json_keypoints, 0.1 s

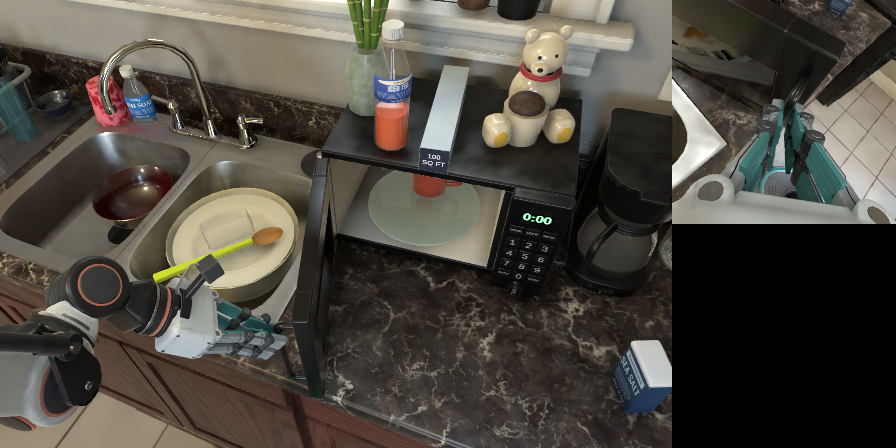R 221 -326 1096, -11 -68 -72, -99 15 1, 10. Camera -177 -321 1742, 64 -21 -74, -38 -92 -7
{"arm": {"points": [234.4, -244.2, 1183.0, 235.7, -328.1, 1095.9, 206.3, -323.5, 1096.1]}}

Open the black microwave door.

{"arm": {"points": [266.8, -209.3, 1183.2, 259.4, -290.7, 1094.8, 239.8, -286.5, 1094.9]}}
